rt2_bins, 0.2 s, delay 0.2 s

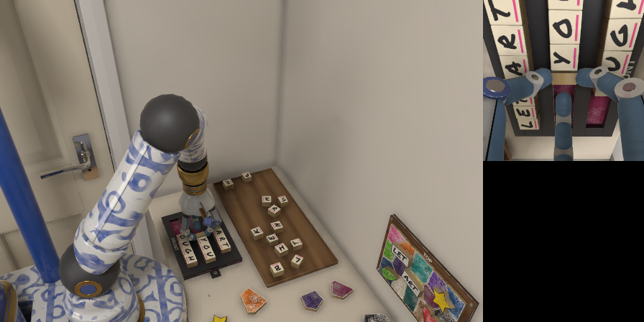R 300 231 34, 0 -1 -100, -93 38 -1, 24, tips 0 -21 147, 19 12 147, -14 8 144. Camera 203 -620 934, 19 76 -62, 97 -25 -1

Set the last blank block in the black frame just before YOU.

0 128 128 128 128 128 128 203 128 125 127 130 130 128 125 130 128
